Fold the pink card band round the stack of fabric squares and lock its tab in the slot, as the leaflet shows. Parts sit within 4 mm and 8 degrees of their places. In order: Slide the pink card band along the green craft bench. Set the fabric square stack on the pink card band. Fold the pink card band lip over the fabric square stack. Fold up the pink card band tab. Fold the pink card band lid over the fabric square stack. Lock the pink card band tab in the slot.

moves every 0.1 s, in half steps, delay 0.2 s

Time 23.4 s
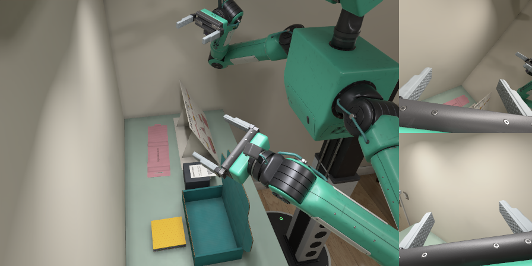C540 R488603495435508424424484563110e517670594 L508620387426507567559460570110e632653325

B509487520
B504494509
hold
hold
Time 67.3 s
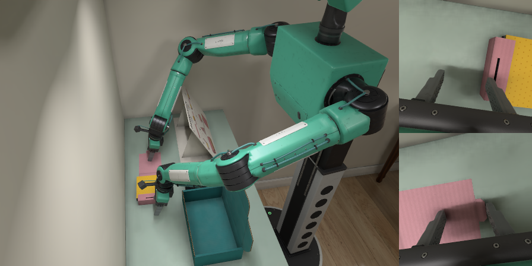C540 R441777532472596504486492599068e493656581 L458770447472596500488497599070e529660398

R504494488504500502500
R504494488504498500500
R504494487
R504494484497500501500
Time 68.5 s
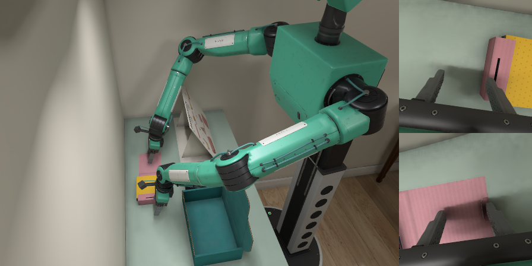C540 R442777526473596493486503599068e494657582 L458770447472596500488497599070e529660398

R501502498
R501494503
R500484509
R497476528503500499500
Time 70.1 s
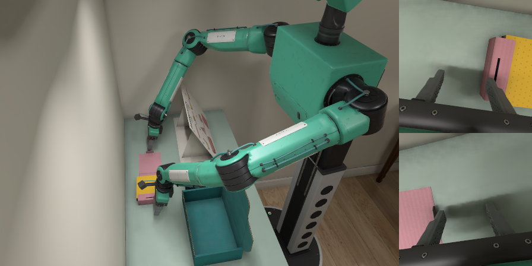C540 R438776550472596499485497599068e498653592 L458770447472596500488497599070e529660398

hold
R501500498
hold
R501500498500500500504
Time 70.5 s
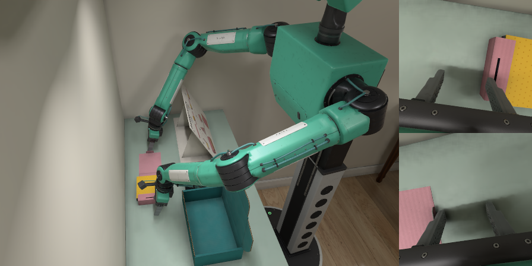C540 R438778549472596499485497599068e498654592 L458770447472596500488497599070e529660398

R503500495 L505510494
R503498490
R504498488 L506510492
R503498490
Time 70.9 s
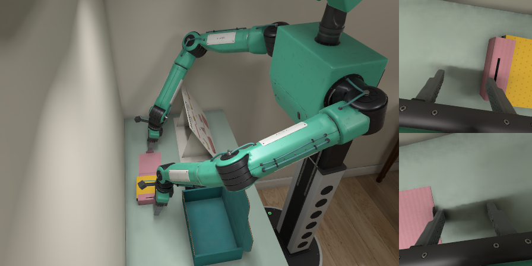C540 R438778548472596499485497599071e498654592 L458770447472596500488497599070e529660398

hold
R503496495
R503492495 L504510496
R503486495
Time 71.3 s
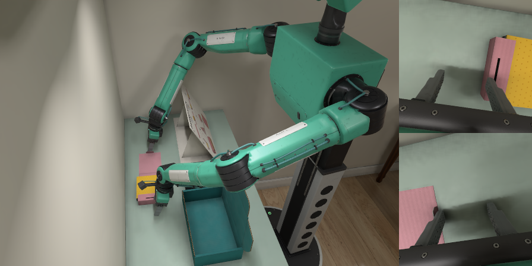C540 R438778548472596499486496599071e497654591 L458770446472596500488497599070e529660398

R501478494497500501500
R502468492496500500500
R504458488491500500500e501474516
R505450485486500497500
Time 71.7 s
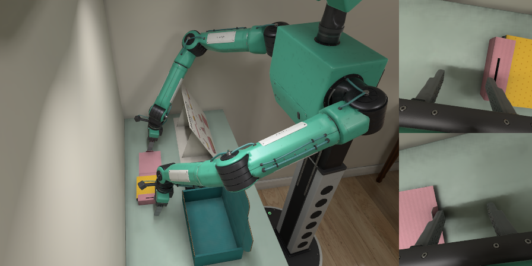C540 R438774548472596498486498599071e498652593 L458770446472596500488497599070e529660398

R505444476481500497500
R505440467477500497500
R508442457475498496500
R508444448471498495500
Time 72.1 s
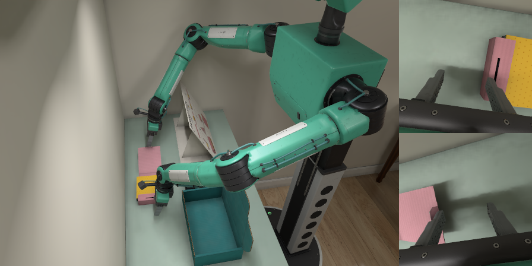C540 R439763544474596487486510599071e500646600 L458770446472596500488497599070e529660398

R510452440470500496500
R511462434472500497500
R513476428473500496500e496508491
R513490428477500497500
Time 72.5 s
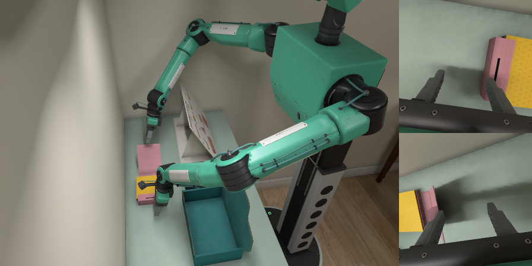C540 R441752530477591465486532594072e502644603 L458770446472596500488497599070e529660398

R512510430486500497500
R510524436496500498500
R511538447511500501500
R508544462522500504500
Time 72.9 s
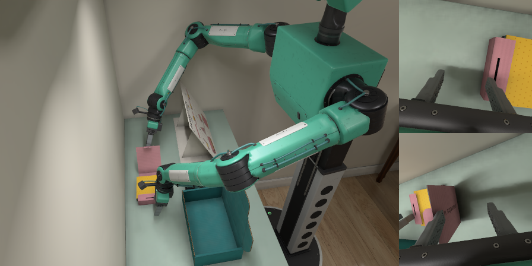C540 R443755518479588457487541590072e499647598 L458770446472596500488497599070e529660398

R505550476530500506500
R504554488533500505500
R504556497533500505500
R501552503531500504500
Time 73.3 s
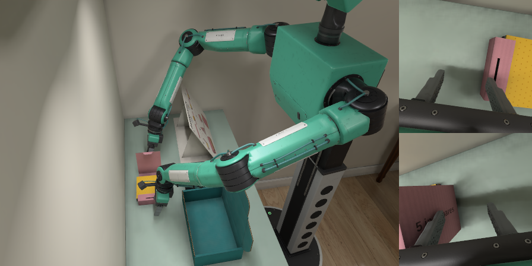C540 R444766512476594475486522597072e493651585 L458770446472596500488497599070e529660398

R501546507527500504500e485522441
R502536510522500504500
R501522507514500503500
R501514503509500500500
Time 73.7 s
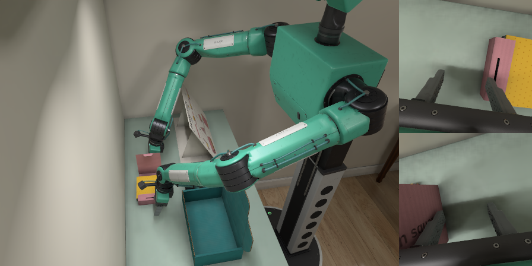C540 R443776514472596495485501599072e490656574 L458770446472596500488497599070e529660398

hold
hold
hold
R504498493
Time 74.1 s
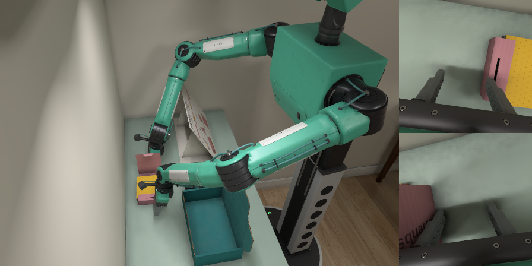C540 R443777514473596498485498599072e490657572 L458770446472596500488497599070e529660398

R505498489499502502500
R505500489
R504498493
R503494495
R503492495
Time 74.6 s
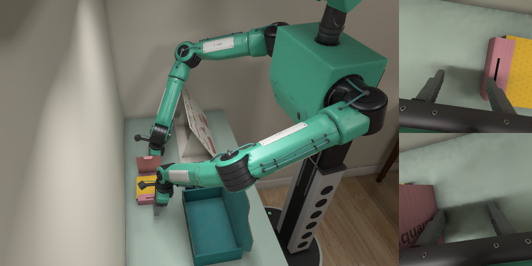C540 R443777513472596498486498599071e490657571 L458770446472596500488497599070e529660398

R504488493
R504484491
R504480488
R504480484
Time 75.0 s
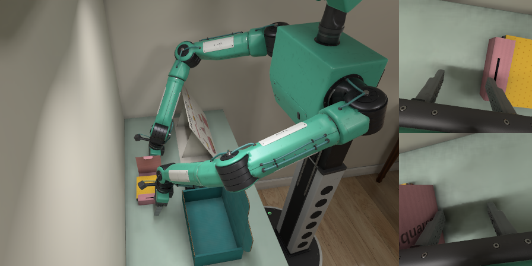C540 R443776513472596498486498599071e490656572 L458770446472596500488497599070e529660398

R505482480496498498500
R504486478492500498500
R504490478486500497500
R504490478479500498500
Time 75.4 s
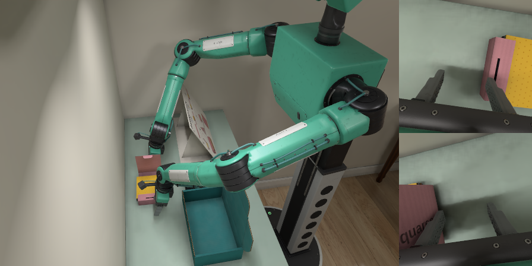C540 R444772510472596496486500599071e489655572 L458770446472596500488497599070e529660398

R505488476472500497500
R507486468469500496500
R508488457464500496500e507508513
R508490448464500496500
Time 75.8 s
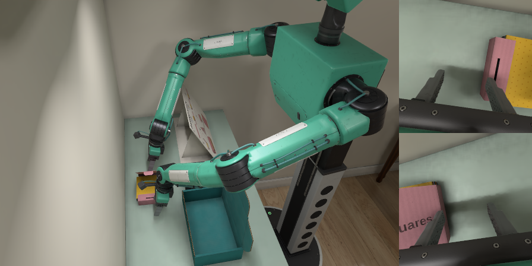C540 R445770504475594477486520597072e491656577 L458770446472596500488497599070e529660398

R510494445470500496500
R509498446481500497500
R510500453496500498500
R509500464513500502500
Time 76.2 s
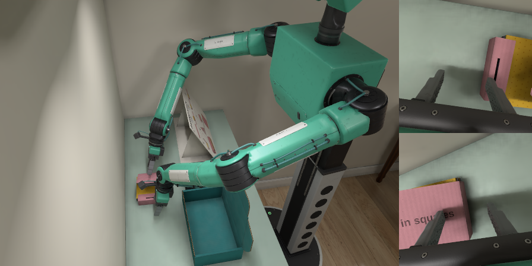C540 R446769494478588459487539591072e492659577 L458770446472596500488497599070e529660398

R506500474522500504500
R505500480525500504500
R504500487521500504500e487492458
R502498492514500503500
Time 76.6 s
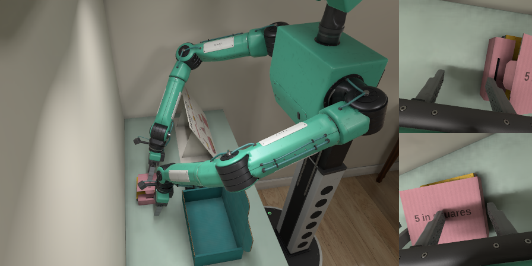C540 R447770487477592467487530594072e490659569 L458770446472596500488497599070e529660398

hold
hold
hold
R503500499
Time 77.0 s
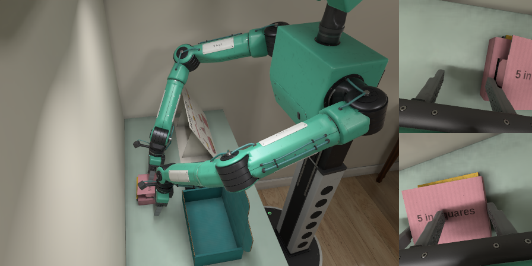C540 R447770486475594475486522597072e489658565 L458770446472596500488497599070e529660398

hold
R504502497
hold
hold
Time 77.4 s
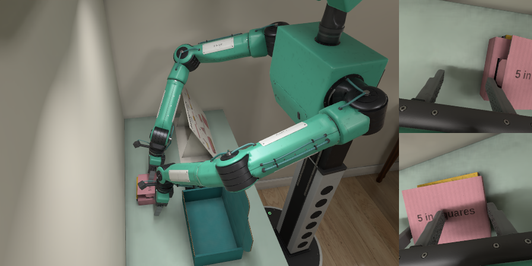C540 R447770486475594475486522597072e489658565 L458770446472596500488497599070e529660398

R501500498
hold
R503500499502500501500
R503500499504500500500 L505508494
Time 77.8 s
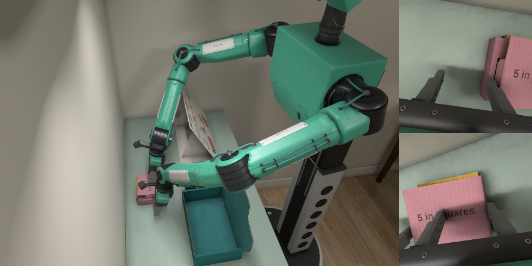C540 R447770486475594475486522597072e489658565 L458770446472596500488497599070e529660398

R503500499506500501500 L505506494
R501500498508500502500
R504500497510500503500
R504502497511500501500
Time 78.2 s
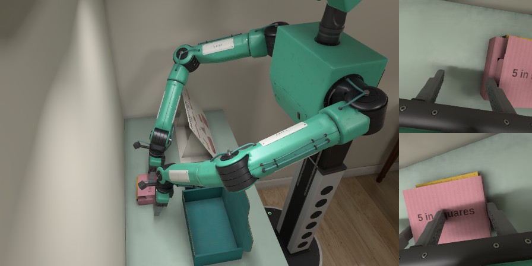C540 R447771486475594479486518597072e488658563 L458770446472596499488497599070e529660398

R504504497509500500500
R503504499506500501500
hold
hold
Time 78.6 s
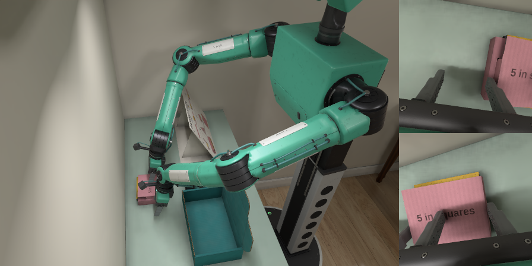C540 R447770485474595484486513598072e488658560 L458770446472596499488497599070e529660398

R503504504496500498500
R502500505490500497500
R503498504487500498500
R502496501489500499500
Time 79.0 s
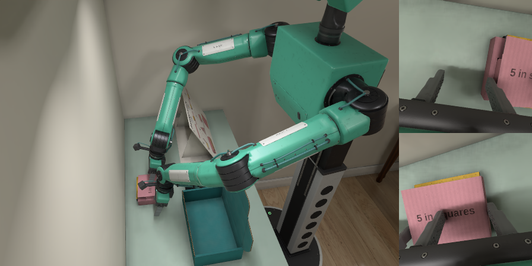C540 R447770485474595482486515598072e488658562 L458770446472596499488497599070e529660398

R502496501494500499500
hold
hold
hold
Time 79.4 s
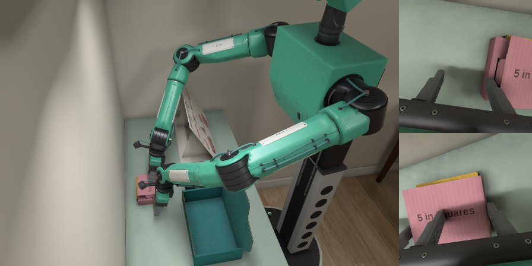C540 R447770486476594475486522597072e489658565 L458770446472596499488497599070e529660398

hold
hold
R500498500
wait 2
R503498499
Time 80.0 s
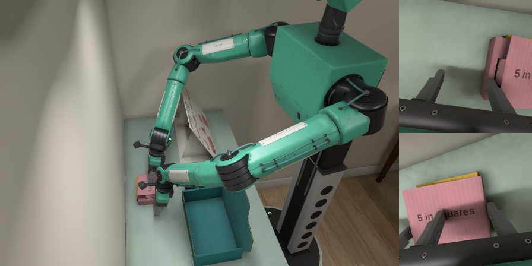C540 R447770486476594476486522597072e489658565 L458770446472596499488497599070e529660398

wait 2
R504498497502500501500
R504500497504500502500
R502500496506500501500
R502500496506500501500
R502500496506500501500
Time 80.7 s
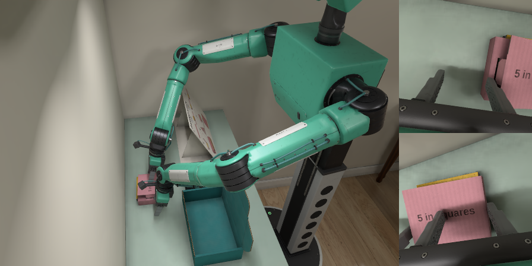C540 R447770486475594477486520597072e489658564 L458770446472596499488497599070e529660398

R503502499508500502500
R504502497511500501500
R504502497508500502500
hold
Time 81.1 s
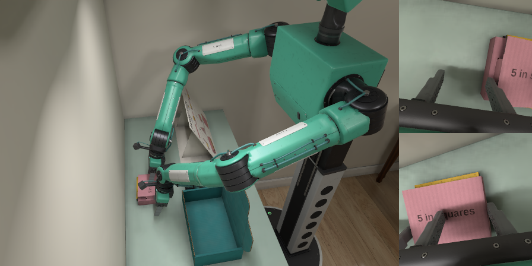C540 R447770485474595483486514598072e488658561 L458770446472596499488497599070e529660398

hold
hold
R503502504496500498500
R502500505490500497500
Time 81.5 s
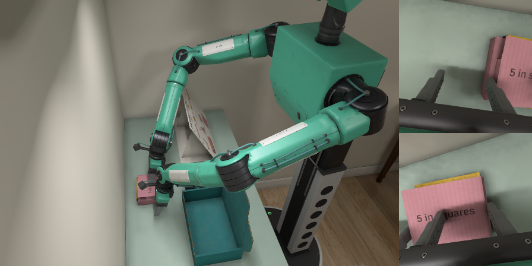C540 R447770485473595484486513598072e488658560 L458770446472596499488497599070e529660398

R503498504487500498500e503500517
R502494501489500499500
R502494501494500499500
hold
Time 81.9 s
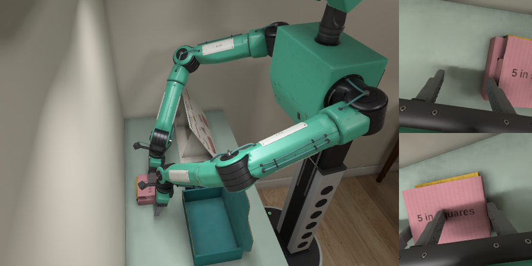C540 R447770485475594477486520597072e489658564 L458770446472596499488497599070e529660398

hold
hold
R501500498
R502500496502500501500
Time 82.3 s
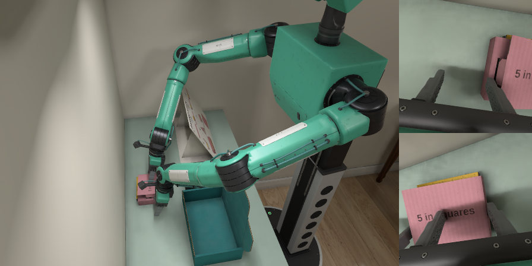C540 R447770486475594476486521597072e489658565 L458770446472596499488497599070e529660398

R504500497504500500500
R504500497506500501500
R503500499508500502500
R503500499508500502500
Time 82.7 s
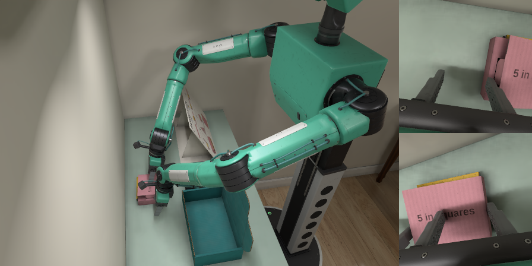C540 R447770485475594478486519597072e488658563 L458770446472596499488497599070e529660398

R501502498508500502500
R502502496508500502500
R501502498506500501500
hold
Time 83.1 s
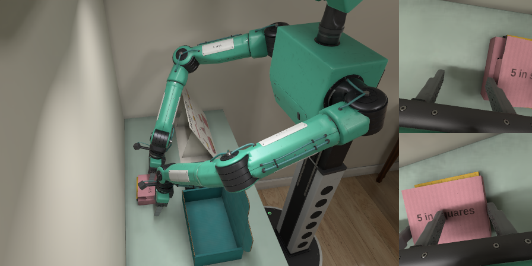C540 R447770485474595483486513598072e488658561 L458770446472596499488498599070e529660398

hold
R501502503496500500500
R500500504489500499500
R500496504487500498500
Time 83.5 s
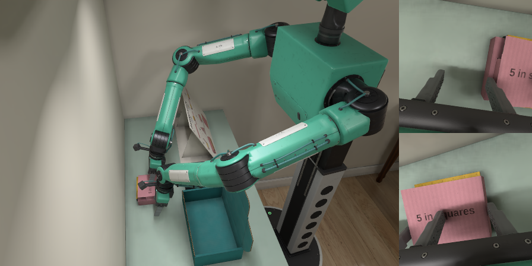C540 R447770485474595483486514598072e488658561 L458770446472596499488497599070e529660398

R502494501489500499500
R502496501494500499500
R503498499
hold
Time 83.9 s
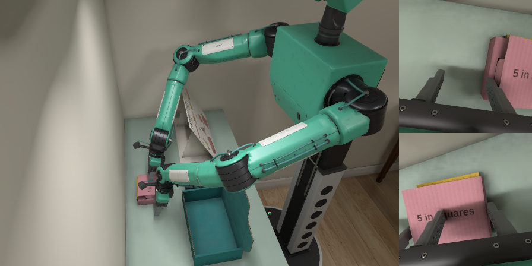C540 R447770486475594475486522597072e489658565 L458770446472596499488497599070e529660398

hold
R503500499504500502500
R503500499506500501500
R504502497509500500500
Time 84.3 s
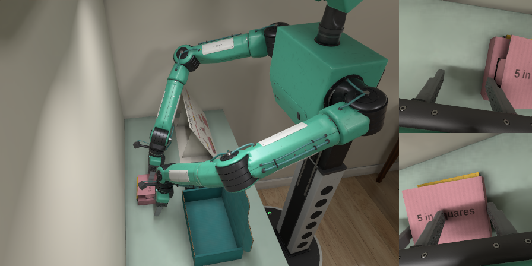C540 R447770485475594476486521597072e489658565 L458770446472596499488497599070e529660398

R502502496511500501500
R501502498510500503500
R501502498508500502500
R503502499506502501500
